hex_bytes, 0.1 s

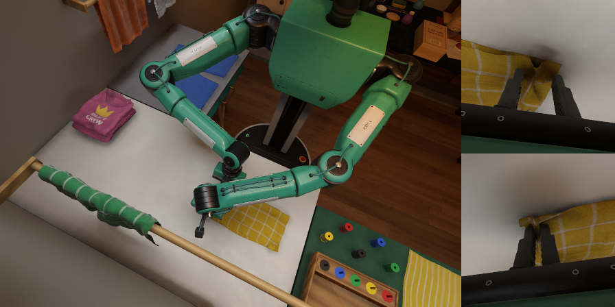R 55 868 325, -11 97 -23, 91 0 -41, 8. L 4 861 245, 6 99 13, -91 0 42, 38. Base. Camera 1664, 8 87 49, 100 -9 0

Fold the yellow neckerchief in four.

800800800800800800EFB8057FD817800800800A72800800800
